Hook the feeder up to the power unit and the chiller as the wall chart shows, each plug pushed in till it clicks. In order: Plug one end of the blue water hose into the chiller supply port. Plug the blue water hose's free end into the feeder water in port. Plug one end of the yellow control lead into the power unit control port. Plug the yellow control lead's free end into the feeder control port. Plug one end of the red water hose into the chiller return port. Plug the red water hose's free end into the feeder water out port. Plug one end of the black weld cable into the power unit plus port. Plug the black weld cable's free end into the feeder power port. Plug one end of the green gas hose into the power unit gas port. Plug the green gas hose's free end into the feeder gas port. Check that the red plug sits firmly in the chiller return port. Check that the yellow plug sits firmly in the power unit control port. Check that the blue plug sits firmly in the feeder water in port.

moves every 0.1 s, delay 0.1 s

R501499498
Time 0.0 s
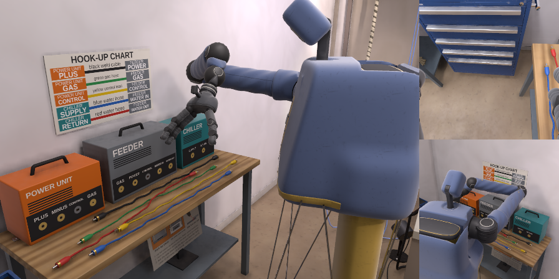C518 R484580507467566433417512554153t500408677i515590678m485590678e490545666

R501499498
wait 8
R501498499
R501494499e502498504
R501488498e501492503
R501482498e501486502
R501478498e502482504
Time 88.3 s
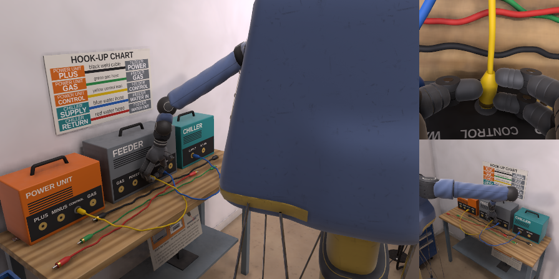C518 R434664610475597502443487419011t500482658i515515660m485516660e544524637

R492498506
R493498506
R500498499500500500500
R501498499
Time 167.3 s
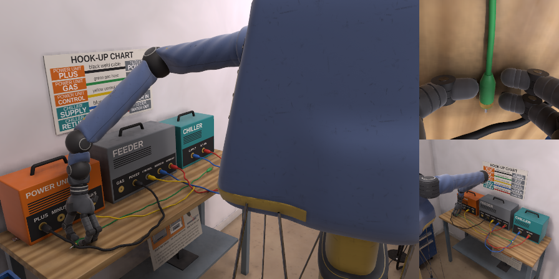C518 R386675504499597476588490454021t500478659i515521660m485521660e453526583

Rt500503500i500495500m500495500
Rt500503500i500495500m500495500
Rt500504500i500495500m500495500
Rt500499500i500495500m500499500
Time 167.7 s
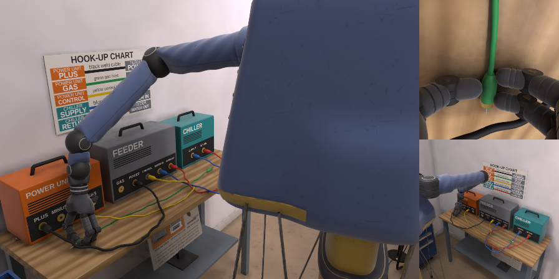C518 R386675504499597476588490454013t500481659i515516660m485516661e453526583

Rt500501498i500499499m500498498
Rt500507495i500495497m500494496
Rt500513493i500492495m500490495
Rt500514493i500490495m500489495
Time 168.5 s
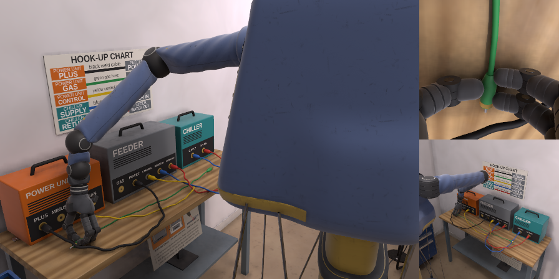C518 R386675504499597476588490454009t500483658i515514660m485515660e453526583

R501498500
R503493504
R505487508500502501500
R505480507500508502500
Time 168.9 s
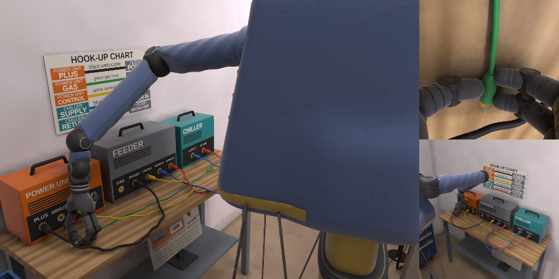C518 R386674505498597476588490454009t500483658i515514660m485515660e453525584

R504478503501513503500
R502477500503516505500
R502478498504517507500t500510494i500491495m500490495
R502479497504517509500t500511493i500490494m500489494e509494511
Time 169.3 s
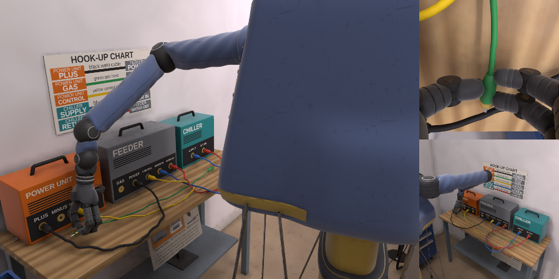C518 R387665507488597479578496438009t500483658i515514660m485515660e459522591

R502479497504517510500t500513492i500489493m500487493e507495508
R501479497504517510500t500513493i500489494e505496506
R501480495503517509500e502497503
R500480492502518509500t500514492i500488494
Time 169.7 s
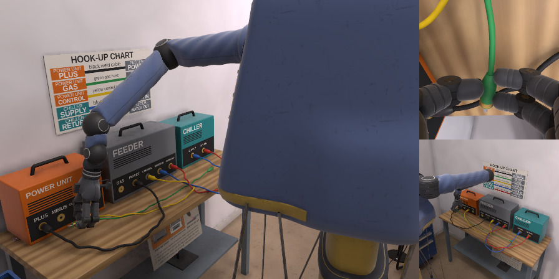C518 R387657507471595490560510421009t500483658i515514659m485515660e462519595

R498479490501518508500
R496478487498518506500
R495478485495518503500
R494478483493518502500
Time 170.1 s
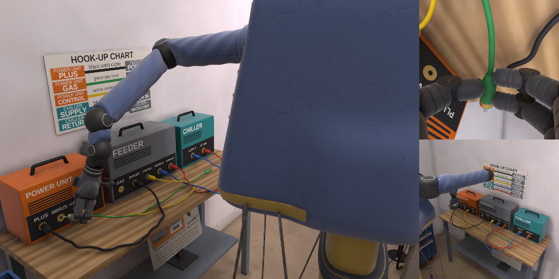C518 R386648503460592498536513408009t500483658i515513660m485515660e461518594

R494478482492518501500e494498494
R493477482492518500500
R493478482492517500500
R492478481491517500500
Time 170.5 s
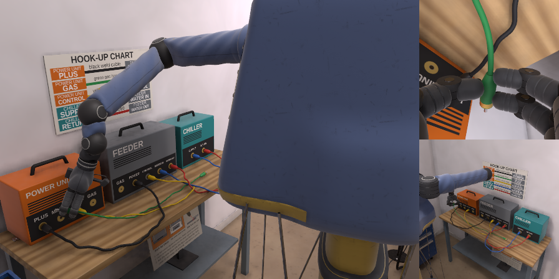C518 R383639496458591498511502401009t500483658i515513660m485515660e458518591

R493479481491517499500
R492478481491518499500t500513493i500489495m500487494
R492478481491518499500t500512493i500490495m500489494e492497490
R492478480491517498500t500511494i500491496m500490495
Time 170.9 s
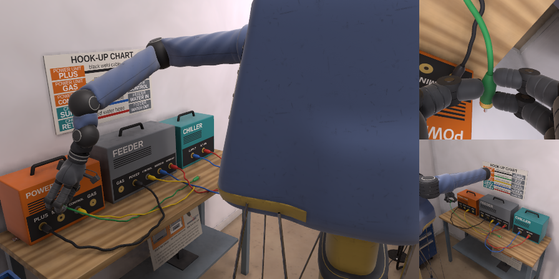C518 R379631489458591496485489402009t500483658i515513660m485514661e455518588

R493479481491516496500t500512493i500490495m500489494
R492479480490517496500t500511494i500491496m500490495
R491478481491517496500t500512493i500490495m500489494
R492478480494518496500t500511495i500491496m500490495
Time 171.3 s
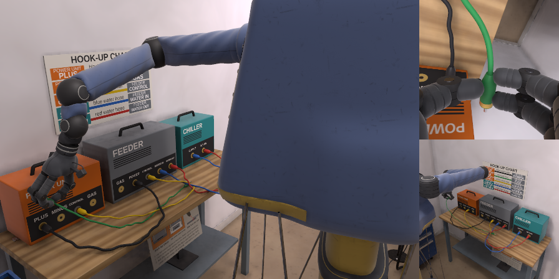C518 R376622481461592494461477411009t500483658i515513660m485514661e452516583

R492478480496518496500e483491477
R493481481498517498500t500511494i500491495m500489495e483489476
R495484484499515499500t500513493i500489494m500488494e484481478
R496487488500511500500t500511494i500490495e487478480
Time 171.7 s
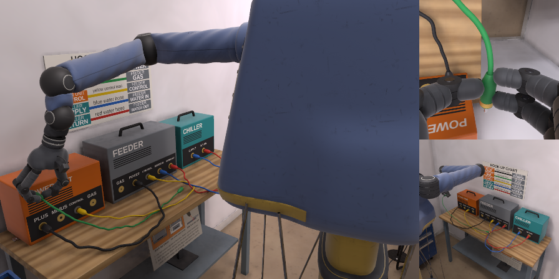C518 R373615474464593497439474425009t500483659i515514660m485514661e445513574

R498491492500507500500m500489494e491481486
R499494496500504500500i500491495e495487492
hold
hold
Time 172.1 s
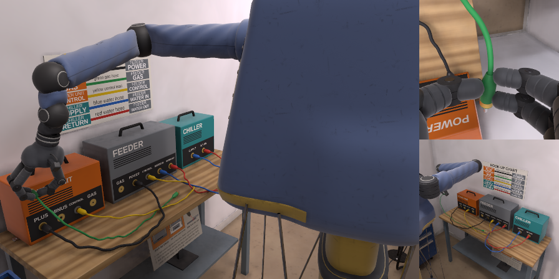C518 R372612472464593501432474431009t500483659i515513660m485514661e441504568

hold
R504504506
R508509515
R513516527500499500500
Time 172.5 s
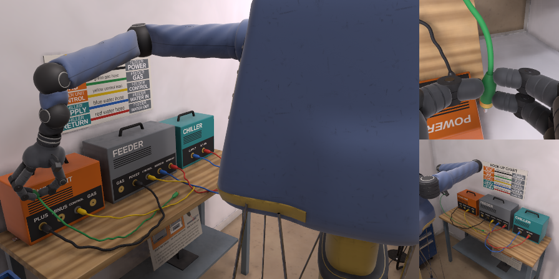C518 R372613474464593501432474431009t500483659i515513660m485514661e442504568

R516520536500498501500
R518524541501497503500e528517542
R520526542501496504500e532516543
R520525542502497504500e533517541
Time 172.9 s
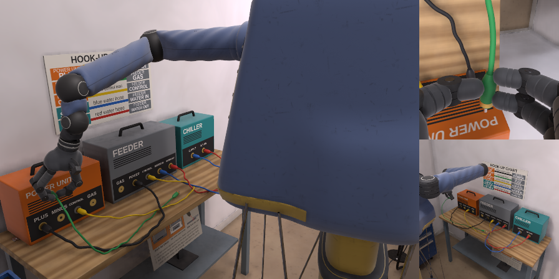C518 R379622489461592500435473428009t500483659i515513660m485514661e450510582

R520526543502497503500e535517539
R519525542503497502500e533515533
R519526543504498500500e530513529
R519525543505498500500e529512526
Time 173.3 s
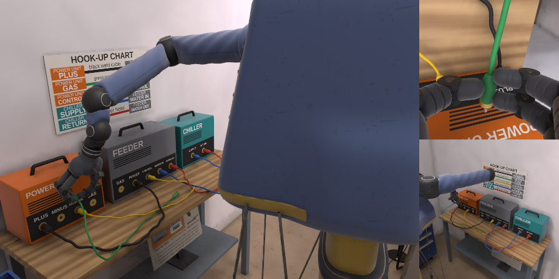C518 R387633507458591502440473425009t500483659i515513660m485514661e464516597

R519526543505498499500e528510524
R518526542505498496500e524510519
R515527542505499493500e517507513
R511530541506499488500e504506502
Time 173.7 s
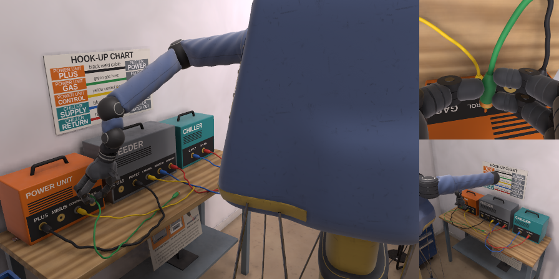C518 R394645526461592507441481422009t500483659i515513660m485514661e475520607

R506532539506500485500i500490495e495505496
R500530531505500487500e491508492
R496528524504499491500t500513492i500489494m500488493e490510490
R495522514503499495500t500514492i500488494m500487493
